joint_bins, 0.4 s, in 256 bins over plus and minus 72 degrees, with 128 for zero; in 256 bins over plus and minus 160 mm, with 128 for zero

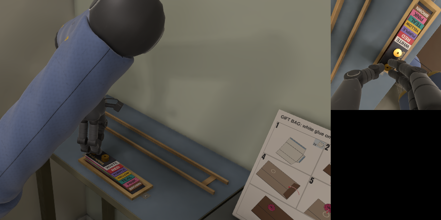R joints 146 21 -113 131 -54 38 -22, 484 5 54, 1 0 -100, -71 -70 0, 8, tips 0 -15 176, 15 14 178, -15 17 178. Torso joints 387. Base. Camera 90 -1007 775, 46 74 -48, 86 -51 4

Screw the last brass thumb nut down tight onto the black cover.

126 129 131 128 124 128 196 0 128 128 128 128 128 128 128 129 128 128 128 128 128
